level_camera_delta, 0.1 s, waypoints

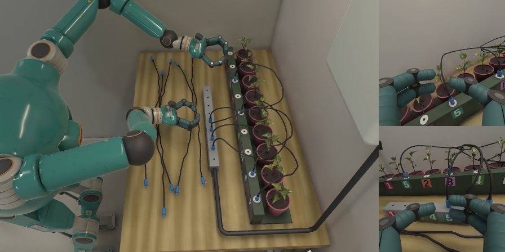R 27 915 784, 94 21 25, 24 11 -97, 18, tips 0 -18 129, 12 17 131, -12 17 131. L 139 798 980, 96 13 -26, -29 35 -89, 18, tips 0 18 129, 12 -17 130, -12 -17 130. Base. Camera 1009, 0 78 62, 100 1 0

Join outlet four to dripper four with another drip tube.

R494497497507488506499t500500500i500500500m500500500 L488486502509506503501t500500500i500500500m500499500 B501500500
